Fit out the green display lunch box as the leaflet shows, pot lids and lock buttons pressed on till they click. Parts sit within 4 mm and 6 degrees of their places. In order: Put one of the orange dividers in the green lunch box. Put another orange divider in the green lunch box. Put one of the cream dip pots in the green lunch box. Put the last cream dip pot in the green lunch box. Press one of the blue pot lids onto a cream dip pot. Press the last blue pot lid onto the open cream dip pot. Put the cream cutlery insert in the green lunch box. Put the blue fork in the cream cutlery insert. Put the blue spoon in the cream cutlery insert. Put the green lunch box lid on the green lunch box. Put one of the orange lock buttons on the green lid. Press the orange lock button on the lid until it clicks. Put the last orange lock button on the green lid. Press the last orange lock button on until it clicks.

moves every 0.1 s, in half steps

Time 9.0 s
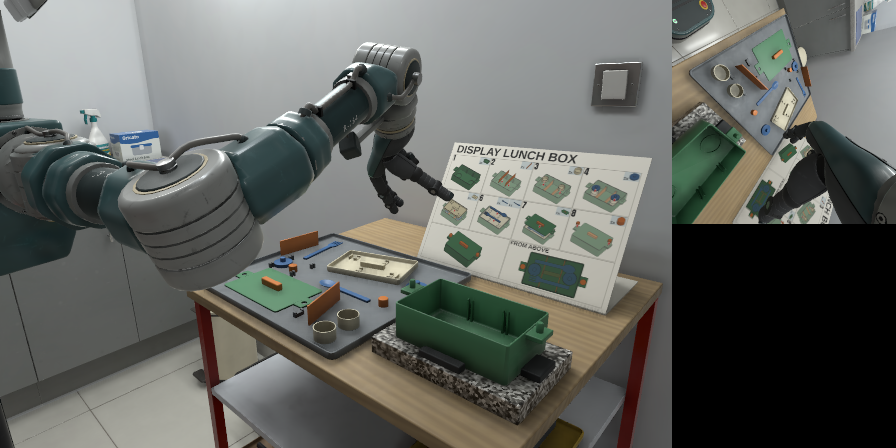C517 R528550430563577512446532578096t515488623i524605624m506606625r490540567l479539560e465530348

hold
hold
R492502500t500503501i500494501m500497500
R486508503502496502500t500509501i500488501m500491500
R478518507504494504500t500512501i500486501m500488500
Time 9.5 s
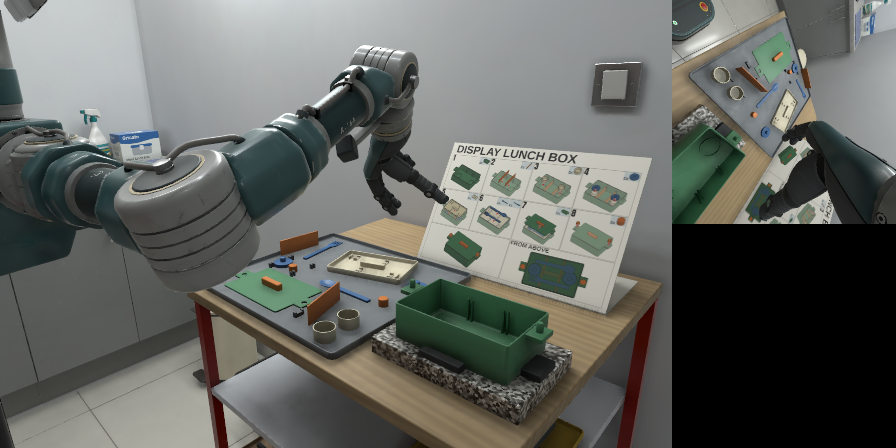C517 R526551430562577514445530578090t515494624i524596626m506601625r490540567l479539560e464530347

R475524511504492506500t500511500i500488500m500488500
R471526513504490506500t500511500i500489500m500488500
R471528515504488508500t500513500i500489500m500488500
R471528515504490508500t500514500i500489500m500488500
R471528513504490508500t500512500i500488500m500488500
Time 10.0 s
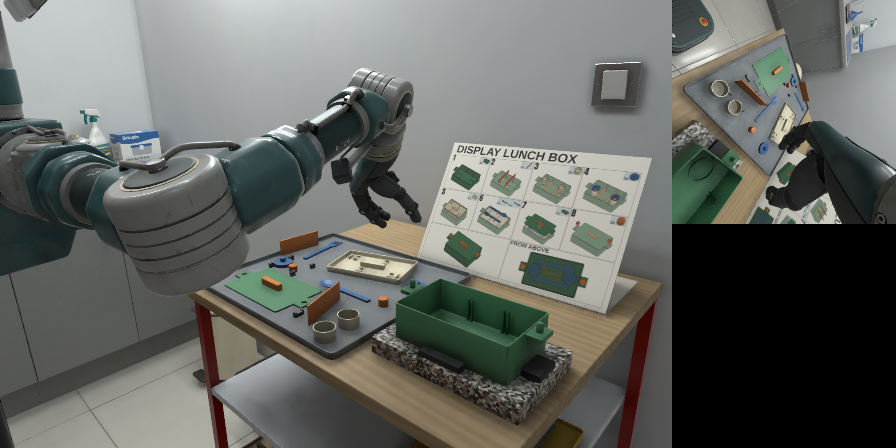C517 R519559434556580522437524574053t515513624i524579626m506582625r490540567l479539560e462530345

R469528514504490506500t500511500i500488500m501488500
R469528514506488508500t500510500i500492500m501488500
R469528516504488508500t500509500i500494500m500493500
R471528515504490508500t500503500m500495500
R471528515504490508500t500503500m500497500
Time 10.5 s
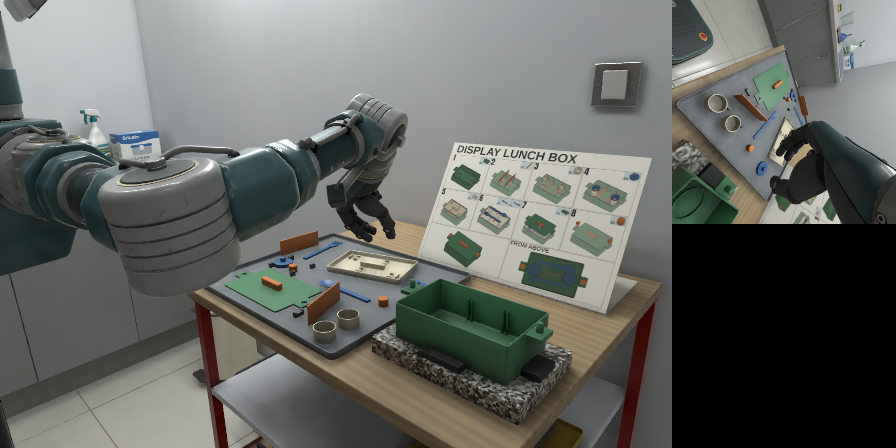C517 R512567438548583530429517568029t515524624i524567626m506568625r490540567l479539560e461530344

R471528513504490508500i500497499m500498499r500500499
R471528513504490508500t501512497i499493498m500494498r500500498l500500498
R471528513504490508500t500501500i500499500m500499500r500500499l501500500
R471528515502488508500t500508498i499497499m500496499r500500499l500500499
R471528515502488506500t499496501i500504501m500502501r500500501l500500501
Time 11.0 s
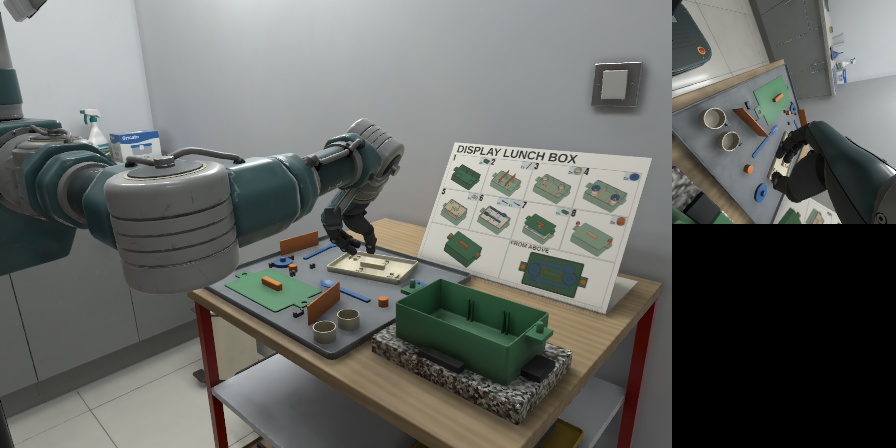C517 R505574442539584537422509561017t515531623i523563625m506564624r490540565l479539559e462530345

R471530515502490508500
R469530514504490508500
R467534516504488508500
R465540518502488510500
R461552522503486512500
